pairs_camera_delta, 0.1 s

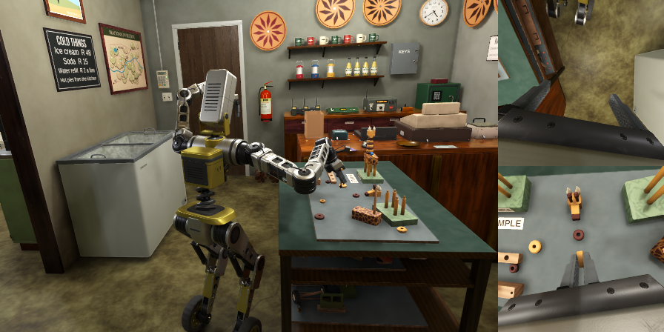R 447 66 1472, 53 78 33, 16 29 -94, 10. L -118 -315 1901, 5 95 30, -85 -12 51, 110. Base. Camera 635, -5 -95 -30

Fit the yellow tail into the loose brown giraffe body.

R: position x=+0 y=+11 z=-26 rotation rx=+0.5 ry=+9.0 rz=+2.8 grip=-10 | L: position x=+0 y=+0 z=+0 | base forward=+0 left=+0 turn_left=+0.0
